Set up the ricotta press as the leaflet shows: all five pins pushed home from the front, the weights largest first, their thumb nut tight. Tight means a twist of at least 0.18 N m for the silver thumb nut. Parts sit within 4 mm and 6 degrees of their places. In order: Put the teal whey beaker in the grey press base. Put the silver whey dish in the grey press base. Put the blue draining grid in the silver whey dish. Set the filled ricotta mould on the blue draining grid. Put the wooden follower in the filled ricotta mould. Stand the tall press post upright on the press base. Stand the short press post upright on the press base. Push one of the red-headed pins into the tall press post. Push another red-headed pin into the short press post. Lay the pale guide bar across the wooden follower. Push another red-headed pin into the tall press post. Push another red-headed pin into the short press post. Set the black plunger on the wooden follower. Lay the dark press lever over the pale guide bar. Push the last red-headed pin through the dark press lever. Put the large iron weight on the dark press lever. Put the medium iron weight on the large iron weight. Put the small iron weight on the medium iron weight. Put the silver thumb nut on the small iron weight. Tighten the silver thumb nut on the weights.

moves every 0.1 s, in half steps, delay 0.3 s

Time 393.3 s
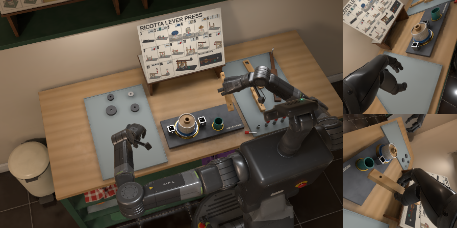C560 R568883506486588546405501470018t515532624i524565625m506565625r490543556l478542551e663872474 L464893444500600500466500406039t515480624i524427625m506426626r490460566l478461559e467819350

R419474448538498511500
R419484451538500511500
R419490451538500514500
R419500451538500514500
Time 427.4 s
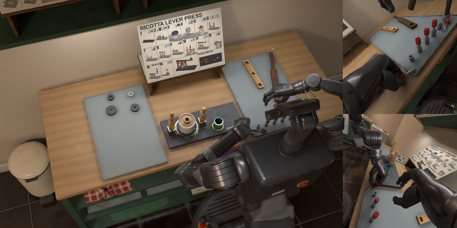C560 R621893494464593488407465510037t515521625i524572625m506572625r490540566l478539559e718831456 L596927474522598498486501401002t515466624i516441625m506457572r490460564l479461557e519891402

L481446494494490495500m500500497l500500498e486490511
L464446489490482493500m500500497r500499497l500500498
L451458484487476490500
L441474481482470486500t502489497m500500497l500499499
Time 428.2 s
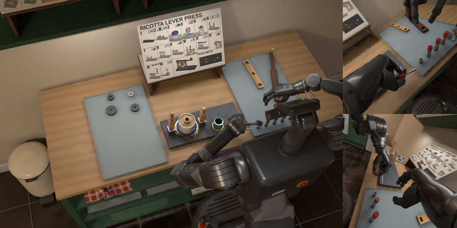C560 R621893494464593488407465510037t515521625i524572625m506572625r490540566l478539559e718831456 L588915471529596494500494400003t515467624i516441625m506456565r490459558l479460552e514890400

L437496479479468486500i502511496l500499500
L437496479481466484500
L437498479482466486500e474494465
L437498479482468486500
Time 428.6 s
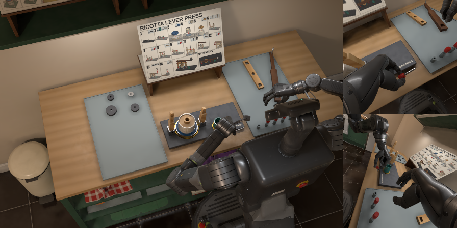C560 R621893494464593488407465510037t515521625i524572625m506572625r490540566l478539559e718831456 L575913467542590490523478405003t516466624i516440626m506455563r490458556l478459551e510890392

L436500481479468486500
L437500479479468486500
L437500479481468484500
L436502478482468486500
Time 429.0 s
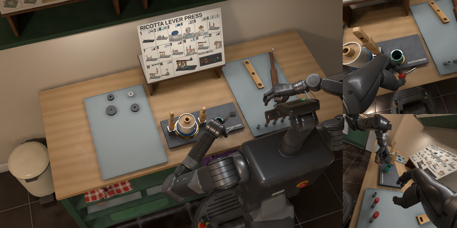C560 R621893494464593488407465510037t515521625i524572625m506572625r490540566l478539559e718831456 L563912463554584490541463417003t516467624i516441625m506455563r490457556l478458551e504889385

L436504478482466486500
L436504478481466484500
L439506478481468484500
L439506478479468486500
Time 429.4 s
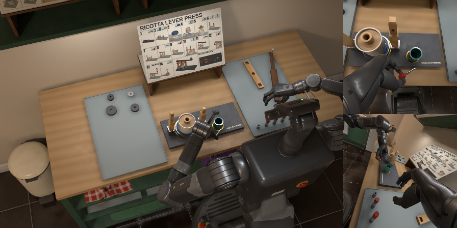C560 R621893494464593489407465510037t515521625i524572625m506572625r490540566l478539559e719831456 L551912459565576492554448434003t516467624i516441625m506455563r490457556l478458551e501887377

L439506478480468487500
L439508478482468486500
L439508478481468484500
L439508478481468484500
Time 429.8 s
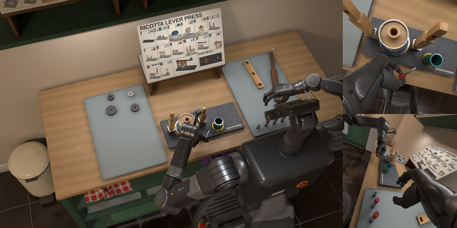C560 R621893494464593489407465510037t515521625i524572625m506572625r490540566l478539559e719831456 L541913455573569498560436452003t516467624i516441625m506455563r490457556l478458551e498885370

L439508478482468486500
L439510478480466487500
L440510480479466486500
L439510485481468484500
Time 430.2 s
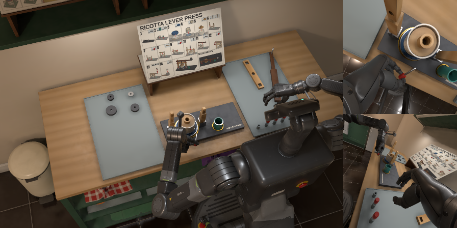C560 R621893494464593489407465510037t515521625i524572625m506572625r490540566l478539559e719831456 L527914450580560508560423478003t516467624i516441625m506455563r490457556l478458551e496883363

L441508494483472488500
L447506509487478490500
L456502525490484493500
R500500500 L473500530495490496500
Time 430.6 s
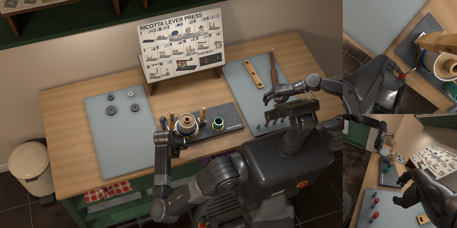C560 R621893494464593489407465510037t515521625i524572625m506572625r490540566l478539559e719831456 L515916446582553520554416503003t516467624i516441625m506455563r490457556l478458551e494881359

L486500525
L495500514
hold
hold
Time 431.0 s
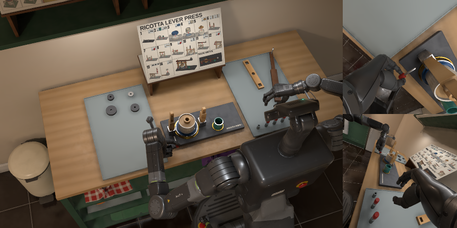C560 R621893494464593489407465510037t515521625i524572625m506572625r490540566l478539559e719831456 L507917450583550526548413515003t516467624i516441625m506455563r490457556l478458551e493881364

hold
hold
hold
L501500502
hold
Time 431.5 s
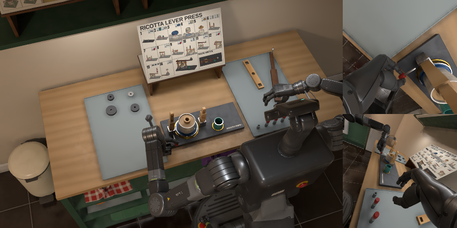C560 R621893494464593489407465510037t515521625i524572625m506572625r490540566l478539559e719831456 L506917452582551526548414515003t516467624i516441625m506455563r490457556l478458551e493881366

L500500500
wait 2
L498500501
L498500504503498500500
L499500508
L497500510503498500500
L497500512503498500500
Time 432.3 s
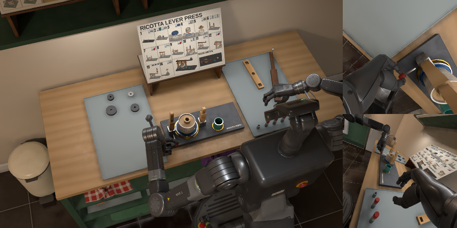C560 R621893494464593489407465510037t515521625i524572625m506572625r490540566l478539559e719831456 L506917452582551526548414515003t516467624i516441625m506455563r490457556l478458551e493881366

L496500511
L496498511
L496498511
L496500511
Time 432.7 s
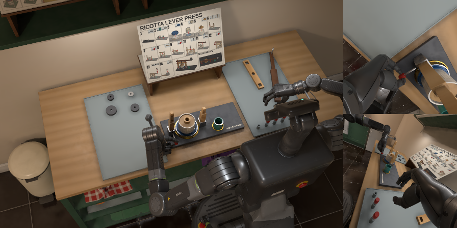C560 R621893494464593489407465510037t515521625i524572625m506572625r490540566l478539559e719831456 L506917454582550529548414514003t516467624i516441625m506455563r490457556l478458551e493881366

L496500511
L496498511
L496498511
L496500511
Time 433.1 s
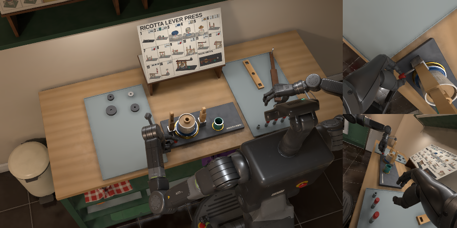C560 R621893494464593489407465510037t515521625i524572625m506572625r490540566l478539559e719831456 L505917456582550529548414514003t516467624i516441625m506455563r490457556l478458551e493882368

L496500511
L496498511
L496498511
L497498512
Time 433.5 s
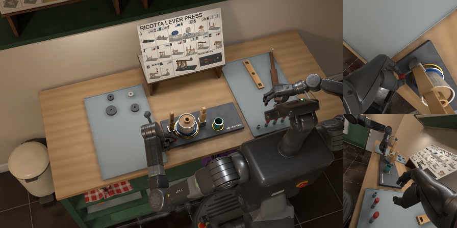C560 R621893494464593489407465510037t515521625i524572625m506572625r490540566l478539559e719831456 L504917458582550529548414514003t516467624i516441625m506455563r490457556l478458551e493882371

L498500511
L497500510
L496500511
L496498511
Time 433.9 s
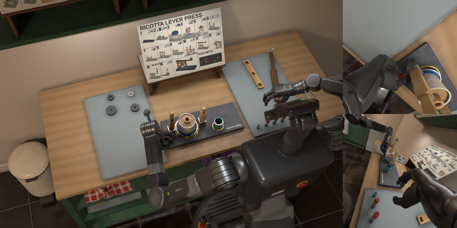C560 R621893494464593489407465510037t515521625i524572625m506572625r490540566l478539559e719831456 L503917461582550529548414514003t516467624i516441625m506455563r490457556l478458551e493882373

L496498511
L496498511
L497498510
L498498507
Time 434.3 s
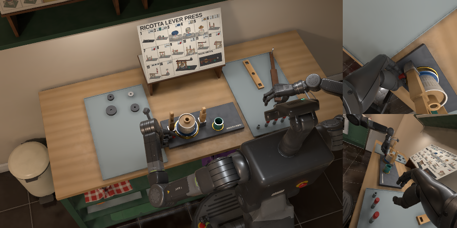C560 R621893494464593489407465510037t515521625i524572625m506572625r490540566l478539559e719831456 L503917463582550529548414514003t516467624i516441625m506455563r490457556l478458551e493881376

hold
hold
hold
Rt500497501i499505501m500496498
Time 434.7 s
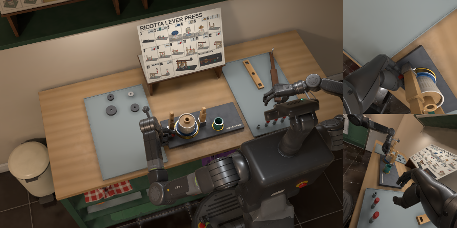C560 R621893494464593489407465510037t515521625i524572625m506572625r490540566l478539559e719831456 L502917465582550529548414514003t516467624i516441625m506455563r490457556l478458551e493881378

Rt500487502i497516502m499483487
Rt500476500i495526500m499476471
Rt501473497i495526497m500478457
Rt501480497i495516496m501488469
Ri496507498m501499484
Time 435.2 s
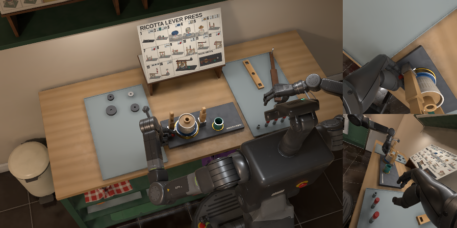C560 R621893494464593489407465510041t514516626i523579627m506565621r490540566l478539559e719831456 L502917465581550529548414514004t516467624i516441625m506455563r490457556l478458551e493881378

Rm501500493
hold
hold
hold
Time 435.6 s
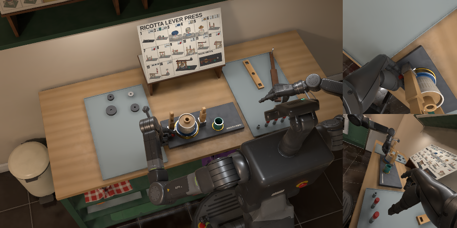C560 R621893494464593489407465510071t515488623i516605624m506544579r490540566l478539559e719831456 L502917465581550529548414514004t516467624i516441625m506455563r490457556l478458551e493881378

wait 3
R499502498494502499500t500509502i500490502 Lt501494498i500506498
R499506496489504498500t500515502i500485502 Lt500499500i500501500
R500512493480508497500t500515501i500485501 Lt500501500i500499500
R500518490474512495500t500510500i500489500 Lt500501500i500499500
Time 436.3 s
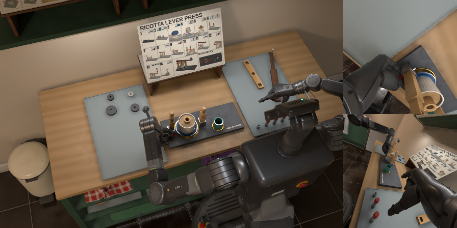C560 R621893494464593489407465510072t515488623i515605624m506544575r490540566l478539559e719831456 L502917465581550529548414514004t516467624i516441625m506455563r490457556l478458551e493881378

R502522489467514492500t500509499i500490499 Lt500502500i500498500
R502522486464514492500t500510500i500489500 L499500498t500503500i500498500
R500522487464514495500t500511500i500488500 L496496491t500506500i500494500m500500502r500501502l500501501
R502524486464514495500t500511500i500489500 L491492482m500500504r500502506l500500503
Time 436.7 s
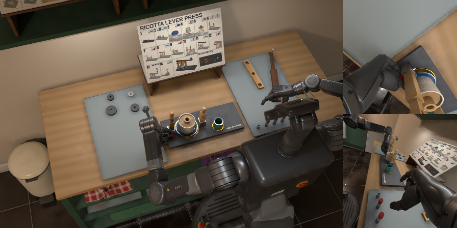C560 R621895493465591479407469519046t516504625i515588626m506544575r490540566l478539559e718832457 L502917465581550529548414514006t516468624i516439625m506455563r490457556l478458551e493881378

R502524486462514493500t500509500i500495500 L484484465501502502500i499496500m500503506r500501504l500501504
R502524486464514492500t499501499i500496499m500500499 L476476451505506504500i499498500m500501507r500503504l501502506
R500524487467514492500t501512497i502484496m500500497r500500498l501500498 L469472445509514508500m500499504r500502504
R502522486468514494500t500503500i500499500m499500500r500500501l501500500 L467472449513520510500m500499504
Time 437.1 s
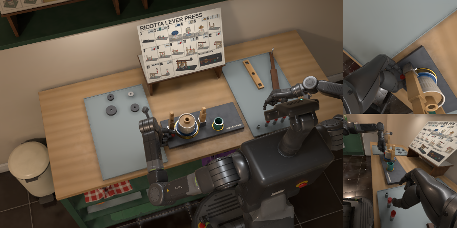C560 R622900489466585460408480535027t515517625i515573625m506544575r490540566l478539559e716834459 L501917463581550529548414514014t515474624i516434625m506455565r490458558l478459552e492881376

R501516492475510496500t501509499i501494499m499500500r500500499l501500500 L470474460518526514500r500500502l500500502
R501510494483506498500t499497501i499508502m500500502r500500501l500500501 L473478470519528516500m500500502r500500502
R500506497 L476480478520530517500m500500502
R500502497497502500500 L478482484520530517500r500499501
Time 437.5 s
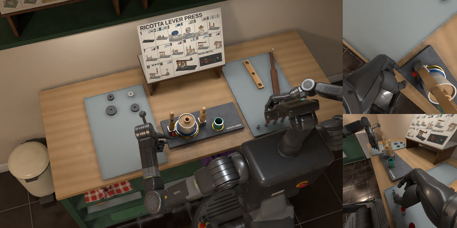C560 R622904486466576445411493546013t516525623i516563623m506543573r490540565l479539558e714837460 L497912454581553526553415508016t515475624i515432626m506456571r490461563l479461558e489877366

L479482486520530517500m500500501
R500498500 L479484486520530517500
L481484484520530517500
L481484484520530517500
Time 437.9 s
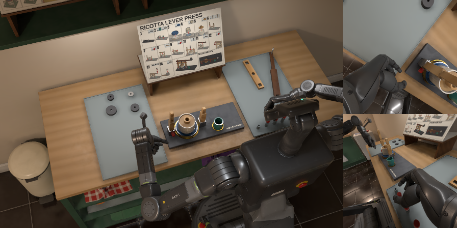C560 R622906485465571439413500549017t515524624i516569625m506543575r490540566l479539559e714838461 L491908448579559518561422485016t515475624i515432626m506457574r490461566l478461559e486873358

L481484484520530517500
L479484486520528517500
L482484486520528517500
L482484486520530517500
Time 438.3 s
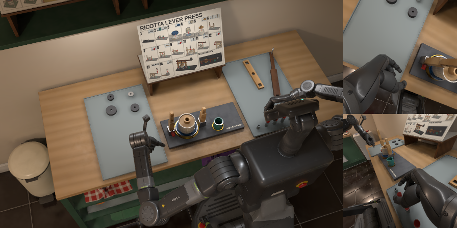C560 R622906485464571439413500550018t515524624i515570625m506543575r490540566l479539559e714838461 L487905444573567510564436458016t515475624i515432626m506457574r490460566l478461559e485869353

L482484486520530517500
L481484484520528517500
L481484484520528517500
L481484484520530517500
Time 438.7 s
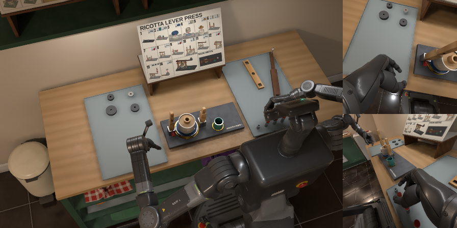C560 R622906485464571439413500550018t515524624i515570625m506543575r490540566l479539559e714838461 L483903441566575506561451437016t515475624i515432626m506457574r490460566l478461559e485867347

L482484486522530516500
L481484484520530517500
L481484484520530517500
L481484484520530517500
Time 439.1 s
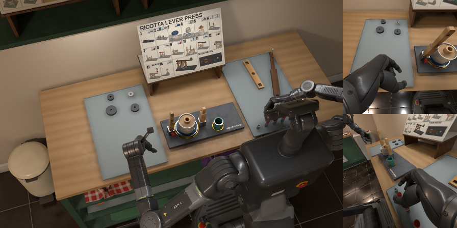C560 R622906485464571439413500550018t515524624i515570625m506543575r490540566l479539559e714838461 L478900438557582504551468420016t515475624i515432626m506457574r490460566l478461559e486866342

L480484483520530517500
L480484483520528517500
L481484482520528517500
L482484483519526516500
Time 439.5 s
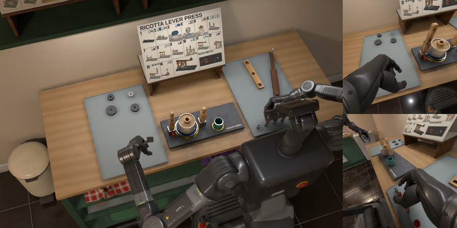C560 R622906485464571439413500550018t515524624i515570625m506543575r490540566l479539559e714838461 L474897434548588506536487408016t515475624i515432626m506457574r490460566l478461559e489866339

L485488486514522512500
L488492491509514508500
hold
hold
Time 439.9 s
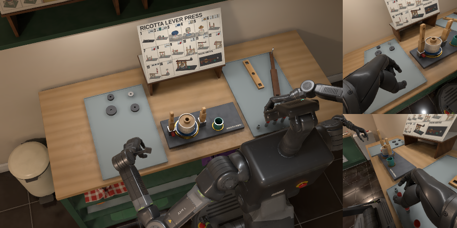C560 R622906485464571439413500550018t515524624i515570625m506543575r490540566l479539559e714838461 L470894431539592510520502402016t515475624i515432626m506457574r490460566l478461559e491867336

hold
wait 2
R502500503
hold
hold
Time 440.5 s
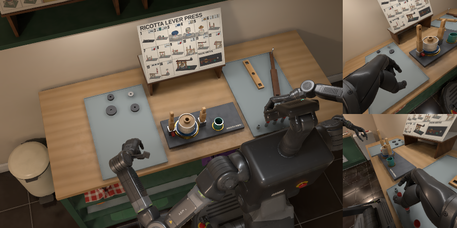C560 R622906485464571439413500550018t515524624i515570625m506543575r490540566l479539559e714838461 L468893430535593512511508401016t515475624i515432626m506457574r490460566l478461559e491867336

hold
R498510501
R498520501 L498498501500502500500
R498530501
R498534501e490512507
